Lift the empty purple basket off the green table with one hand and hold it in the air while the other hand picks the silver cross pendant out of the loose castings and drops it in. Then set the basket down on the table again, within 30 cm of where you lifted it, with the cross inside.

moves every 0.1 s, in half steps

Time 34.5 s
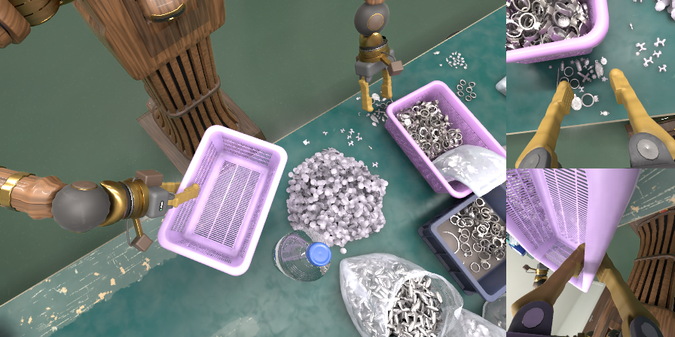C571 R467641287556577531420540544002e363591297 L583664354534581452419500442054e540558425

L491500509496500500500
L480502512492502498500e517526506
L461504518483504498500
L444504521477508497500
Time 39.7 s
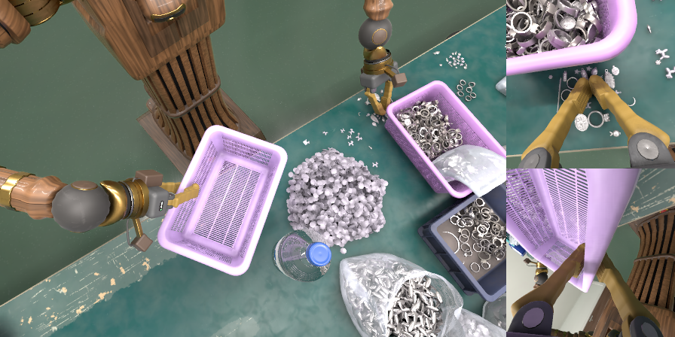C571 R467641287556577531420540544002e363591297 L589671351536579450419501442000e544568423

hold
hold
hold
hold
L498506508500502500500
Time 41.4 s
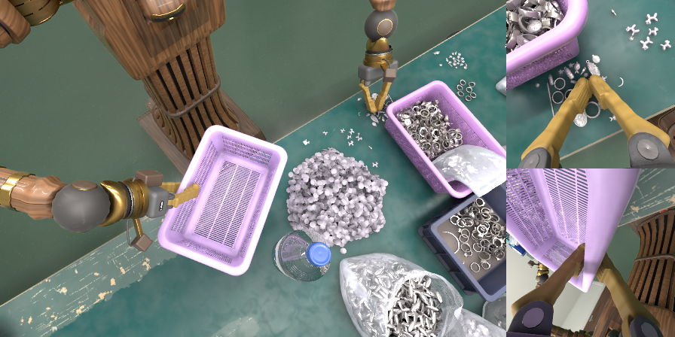C571 R467641287556577531420540544002e363591297 L584672352519579441405501470000e549571434

L466502505500528500500
L465502507502528501500
L465502507502526501500
L466502510501524503500
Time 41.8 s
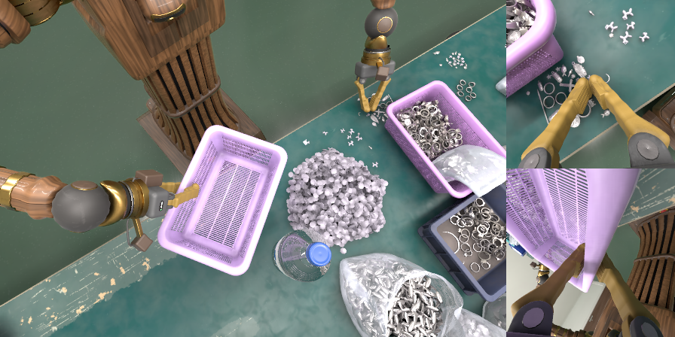C571 R467641287556577531420540544002e363591297 L579672352511579439401501484000e550572437

L467502512499522502500
L468502515501518503500
L467502517502516501500
L466502518502516501500
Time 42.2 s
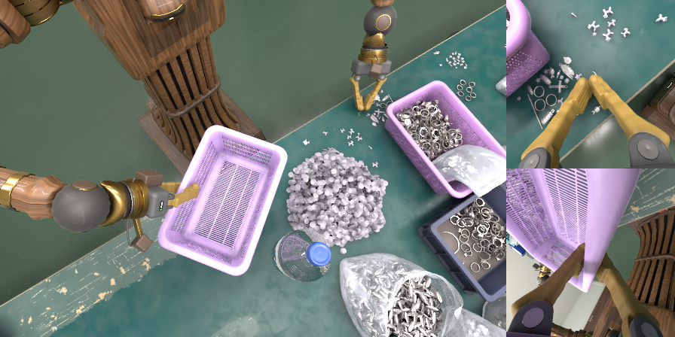C571 R467641287556577531420540544002e363591297 L574672354503579438400501496000e551572439

L465502520500516500500
L466502523500514500500
L466502527500514500500
L468502531502512501500
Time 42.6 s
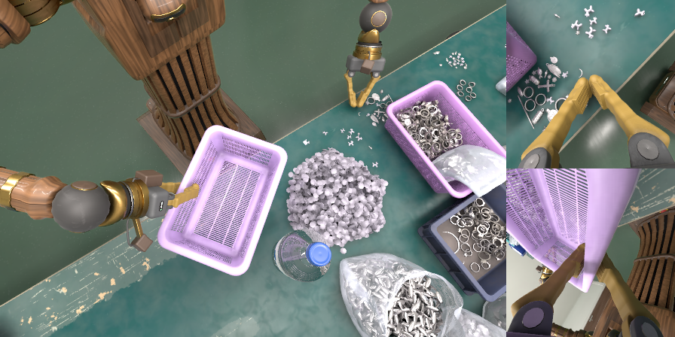C571 R467641287556577531420540544002e363591297 L570672356499578438400501503000e551572442

L473502531502512501500
L477502531502510501500
L483502529502508501500
L487502525
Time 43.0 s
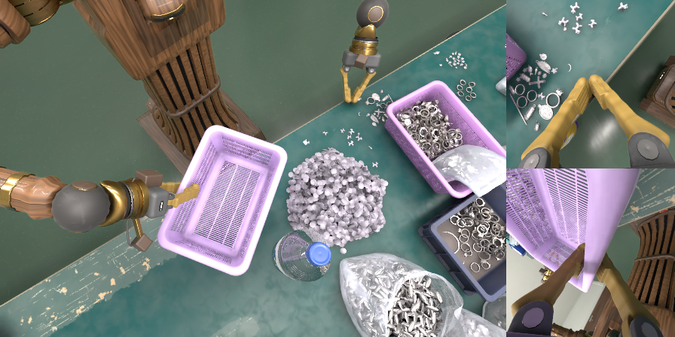C571 R467641287556577531420540544002e363591297 L567672360496578438400501508000e552572446

hold
hold
L497494510
L498486508
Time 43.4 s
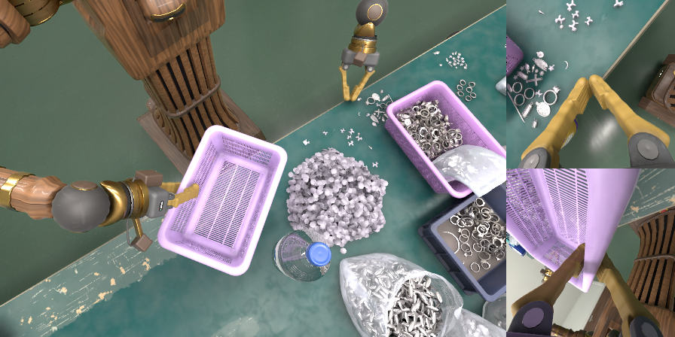C571 R467641287556577531420540544002e363591297 L566672361495579438400501509000e552572447

L498484508498494499500
L497482505492488498510
L496488507484480496508
L496492507479472494510
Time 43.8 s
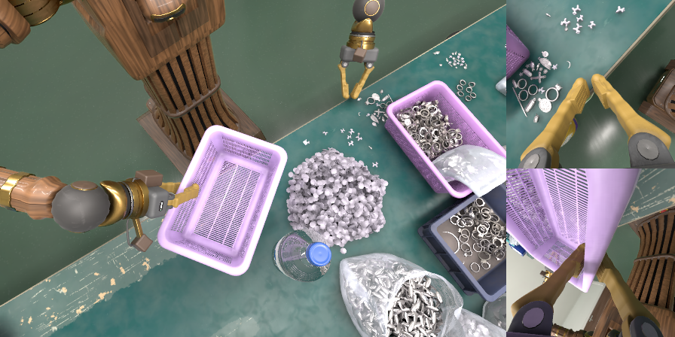C571 R467641287556577531420540544002e363591297 L566670362498576436400502504006e552571450

L497496510474464494500
L495494509471460492506e516576553
L496496512471458492500e513586549
L496494512469458491504e509588543
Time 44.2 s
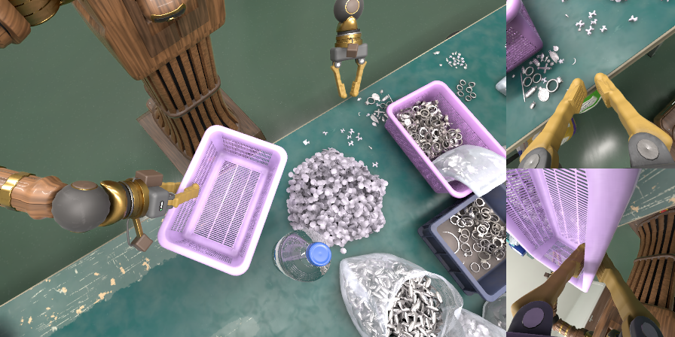C571 R467641287556577531420540544002e363591297 L566670362515567427401505484014e554581461

L497492514469458491500
L497492514469458491505
L497492514467456490500
L495492513467458490503
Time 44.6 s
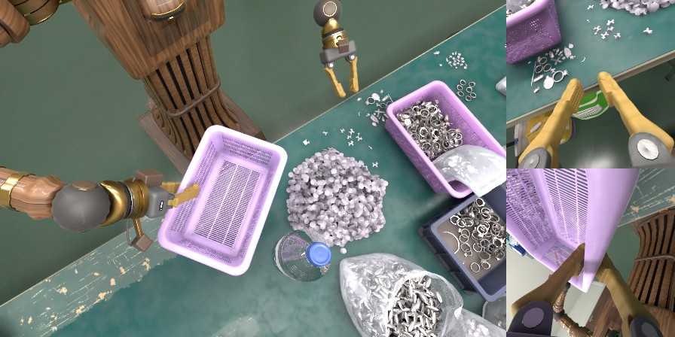C571 R467641287556577531420540544002e363590297 L565669364537551423409505459026e554594469

L495494513471460492500
L495494513474466494500
L495496509480474494500
L496496507485482495500
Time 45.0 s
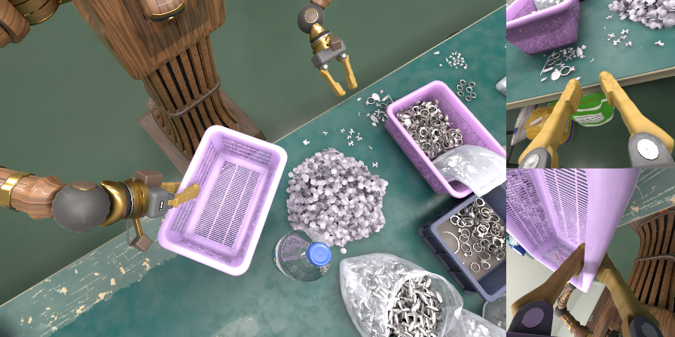C571 R467641287556577531420540544002e363590297 L565668366553540425418501443026e554601468

L497498505
hold
L496498503498498499500
hold
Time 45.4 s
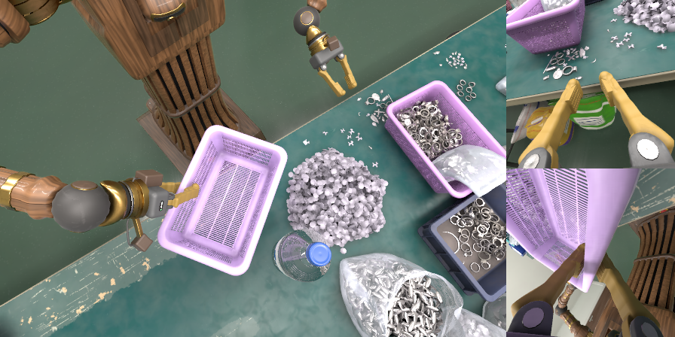C571 R467641287556577531420540544002e363590297 L565668366556537425420501440026e554603466

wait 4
L499500502
hold
hold
hold
L500496500503500504500
L504490497505502507500
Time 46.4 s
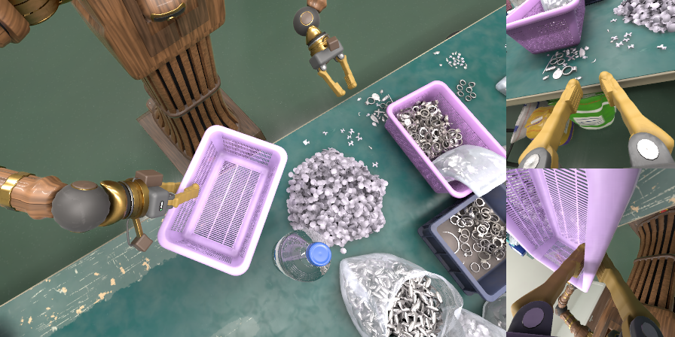C571 R467641287556577531420540544002e363590297 L565668366555537426420500440026e554603466

L513480493512504513500
L521474490518506518500
L530476481525508526500
L535480475530510533500
